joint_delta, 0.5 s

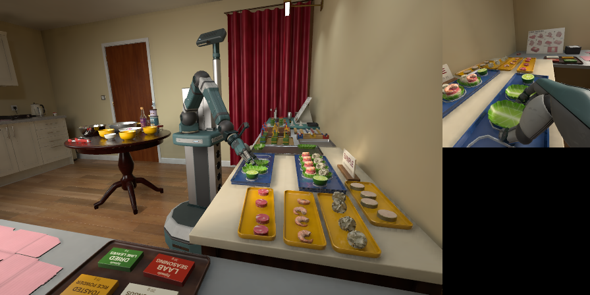R joints -54 42 98 -15 59, 437 590 25, -14 69 -71, 98 19 -1, 37, tips 15 10 124, 15 79 126, 6 44 69. Torso joints 519. Base. Camera 1324 855 314, -88 -43 -23, -43 90 -4

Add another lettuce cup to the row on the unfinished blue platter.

R499485503512500505t500498500i500507499m500500504 B500500500
